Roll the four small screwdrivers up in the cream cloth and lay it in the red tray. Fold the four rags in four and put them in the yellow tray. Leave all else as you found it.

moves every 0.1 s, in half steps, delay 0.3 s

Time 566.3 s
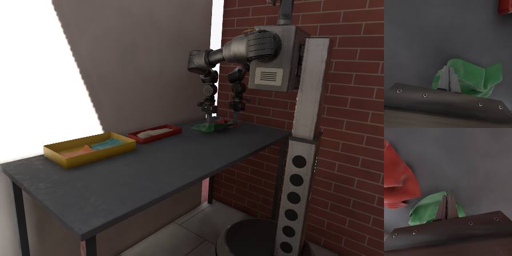C514 R572592678497600499551500414002e602496726 L527592651503600502449499586001e505501598

R486424480500502500500 L483424486500502500500e479414487
R484426476500502500500 L483426480e482414482
R479428469500504500500e461420477 L477428475500504500500
R478432465e455410466 L475432468
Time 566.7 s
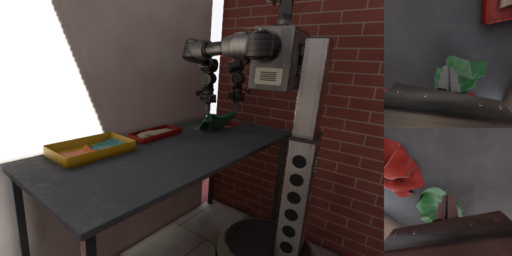C514 R570576675497600498549500413002e597484725 L524576648502600503450499587001e500487596

R476432461e458414463 L472432465e473436461
R474436457498502499500e462430465 L471436460498502499500e480430456
R473436455 L471436460e478434455
R474440454500502500500 L471440457500502500500e476446451
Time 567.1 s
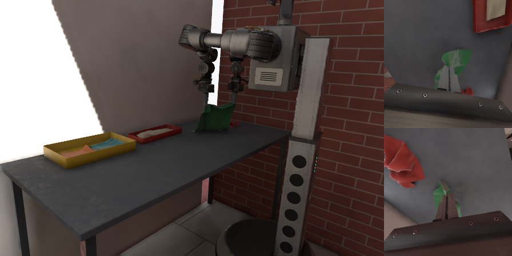C514 R566561669497600499548500412002e590469721 L520561643502600503452499588001e495472591

R472442450500502500500 L470444455500502500500e475450444
R469450444 L469450447e474458441
R467458437500502500500 L467456440500502500500
R468468433 L467468434
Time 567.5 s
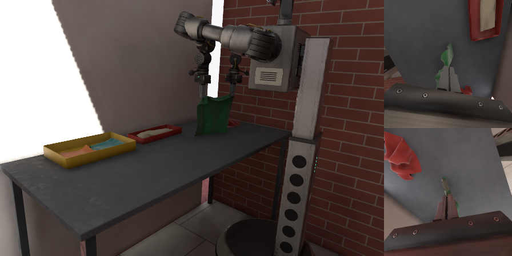C514 R559546658497600499546500411002e580452711 L513547634503600503453499588001e489457579

R466478429 L467478432
R466488426 L466488429
R466492423 L465492425e480476425
R466496423 L466496423e486466422
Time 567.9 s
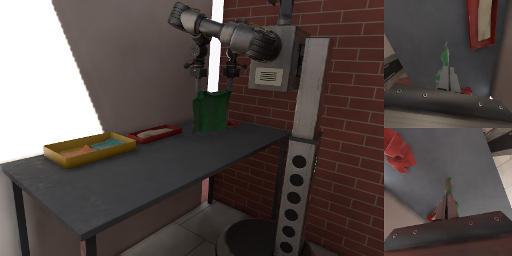C514 R554539647497600499546500411002e573446702 L507540623503600503454499589001e484453568

R469496429 L470496427e489472427
R479498445 L479498445
R486500467 L488500465
R495502488 L495502488
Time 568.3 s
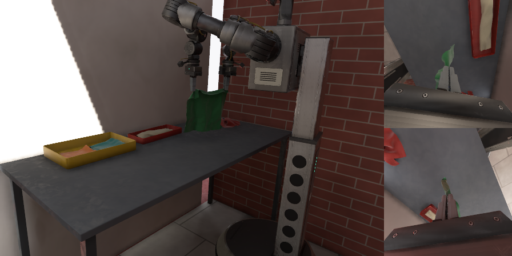C514 R546537630498600499546500411002e560443685 L499538606503600503454499589001e479447550

L498502499
hold
hold
hold
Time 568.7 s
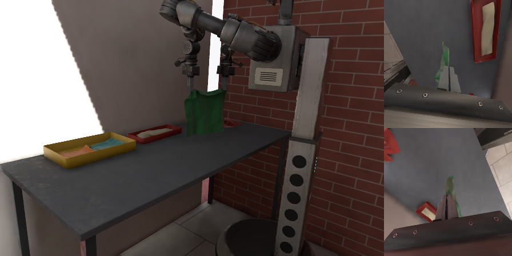C514 R544537625497600499546500411002e558443681 L497538601503600503454499589001e478447545

R498502499
hold
hold
hold
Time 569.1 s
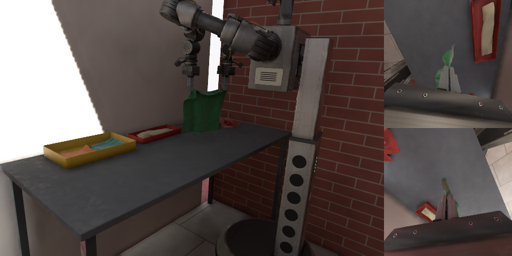C514 R544537625497600499546500411002e558443681 L497538601503600502454499589001e478447545

hold
hold
hold
hold
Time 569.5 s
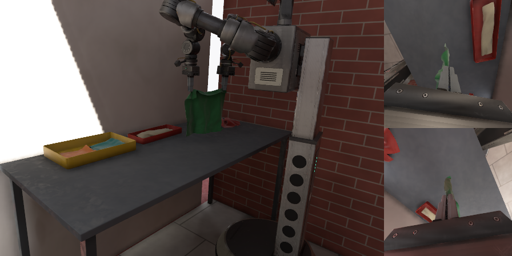C514 R544537626497600499546500411002e558443681 L497538601503600502454499589001e478447545

hold
hold
hold
hold
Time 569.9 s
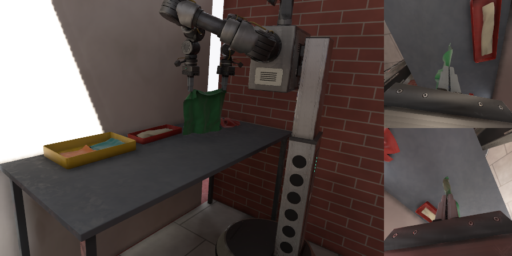C514 R544537625497600499546500411002e558443681 L497538601503600502454499589001e478447545

hold
hold
hold
hold
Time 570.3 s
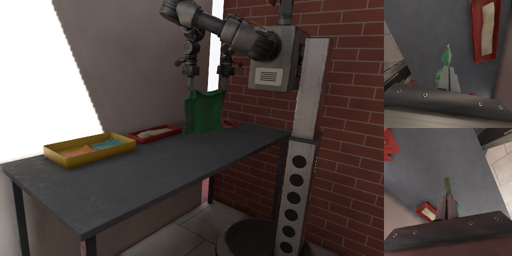C514 R544537625497600499546500411002e558443681 L497538601503600502454499589001e478447545

hold
hold
hold
hold
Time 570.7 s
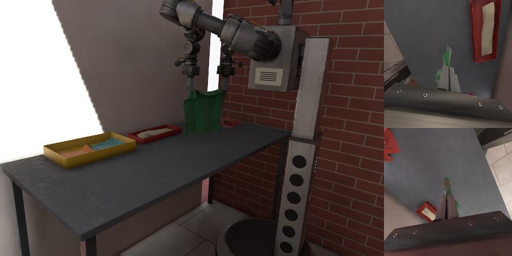C514 R544537626497600499546500411002e558443681 L497538601503600502454499589001e478447545

hold
hold
hold
hold
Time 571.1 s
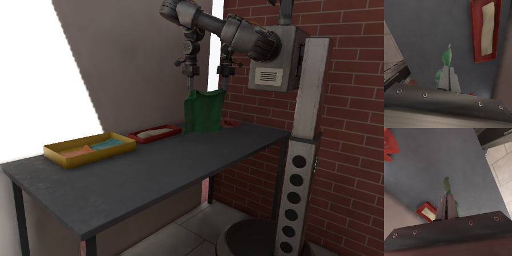C514 R544537626497600499546500411002e558443681 L497538601503600502454499589001e478447545

hold
hold
hold
hold
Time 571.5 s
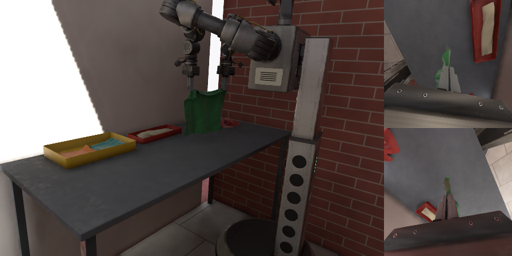C514 R544537626497600499546500411002e558443681 L497538601503600502454499589001e478447545

hold
hold
B500500504
B500500516
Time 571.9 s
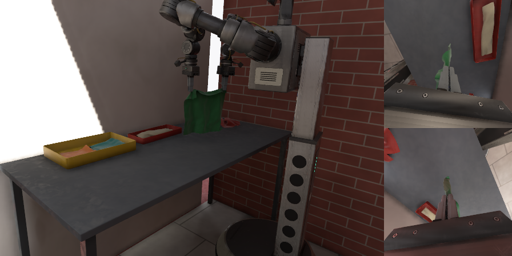C514 R544537626497600499546500411002e558443681 L497538601503600502454499589001e478447545

B500500534
L498502496 B500500552
R498502493 B500500563
L498502493 B500500568
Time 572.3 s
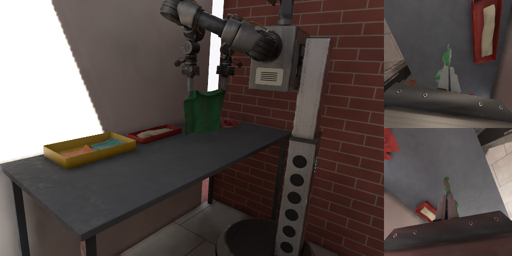C514 R543537624497600498548500412002e556443680 L497538599503600502452499587001e478447543

B500500569
L503500500 B500500562
B500500550
B500500535
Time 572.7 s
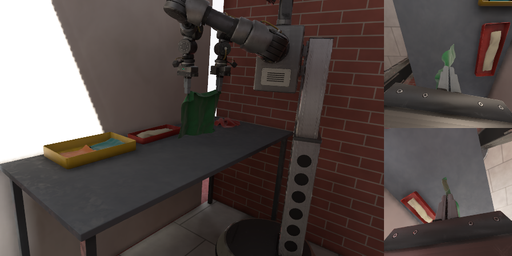C514 R534537610498600498563500422002e539443669 L494538576502600503437499577001e485447521

L500502506 B500500517
hold
R500502506
hold
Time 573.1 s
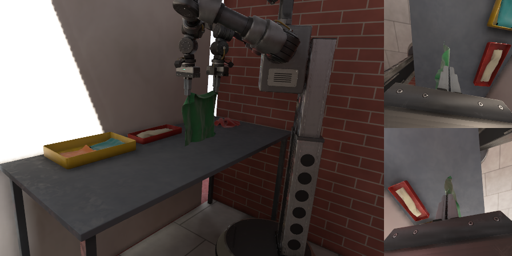C514 R530537599498600498573500431002e525443657 L495537560502600504427499568001e494447502

hold
hold
hold
hold
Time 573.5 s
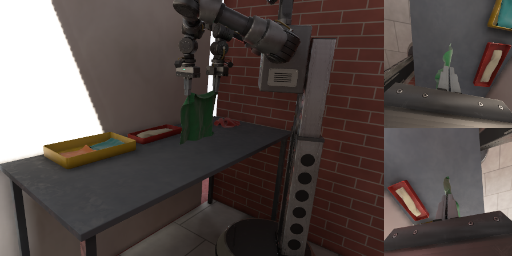C514 R530537600498600498573500431002e525443656 L494537561502600503427499568001e495447501

hold
hold
hold
hold
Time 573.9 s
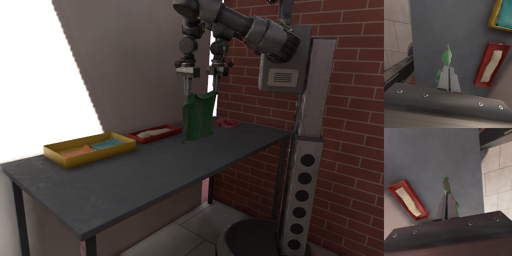C514 R530537599498600498573500431002e525443656 L494538561502600503427499568001e495447501

hold
R502512501 L497510497
R502524504 L494522498
R497538510500498500500 L487534500498498499500
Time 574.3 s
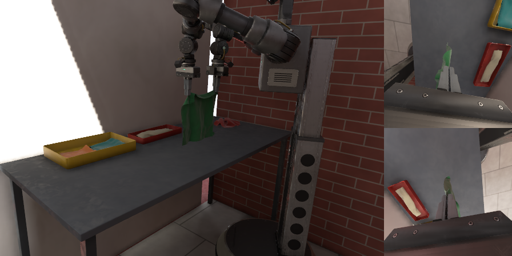C514 R530537599498600498573500431002e525443656 L494538561502600503427499568001e495447501

R490544515 L482542506
R480546520 L475544513
R476544524 L475544520
R472538526 L472538526
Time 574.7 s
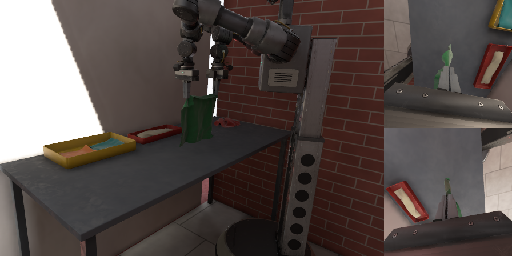C514 R529543601498600498573500432002e523449657 L492543561502600503426500568001e493451502

R471534528 L471534528
R470530529 L470532529
R467528532 L468530531
R465528531 L467528532
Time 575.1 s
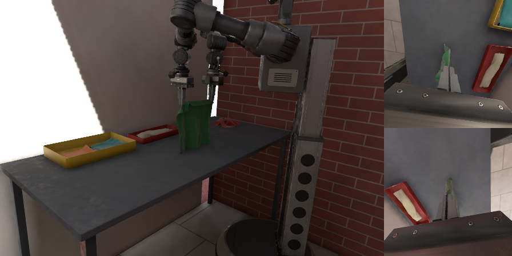C514 R525550605498600498573500432002e522454661 L487550565503600502426500568001e491456506

R465528531 L465526531
R468528531 L467528529
R468530531e505514522 L468530528
R468532528 L468532528
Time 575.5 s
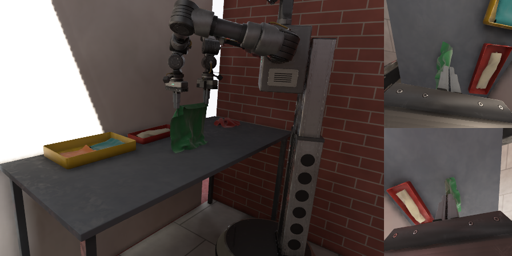C514 R518556612498600498573500432002e522460667 L481556571503600503427500568001e490461514

R468532528 L470532529e500520543
R470534529 L468532531e502518544
R470534529 L470534529
R471534528 L471536528
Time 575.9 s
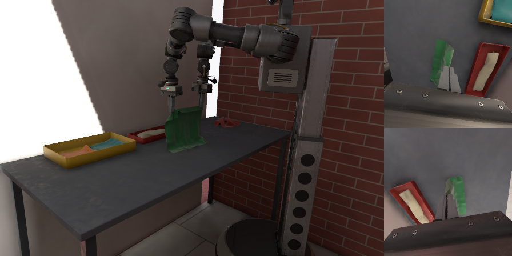C514 R512561618498600498573500432002e522463672 L474561577503600502426500568001e489466521

R471534528 L469536526
R469536526 L471536525
R471538525 L471536525
R473540525 L473540525
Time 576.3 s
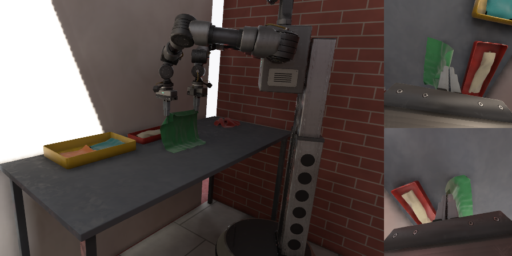C514 R505568623498600498573500432002e523468675 L468568583503600502427500568001e490471530

R476542524 L475542526
R478542523 L476542522
R477540520 L477540520
R483532517 L481532516
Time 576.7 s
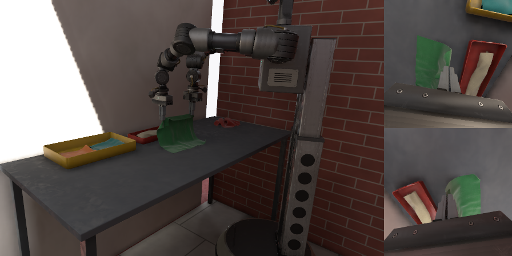C514 R500576629498600498573500432002e523474677 L462576588503600503427500568001e491478539

R489520509 L488522511
R496510505
hold
hold
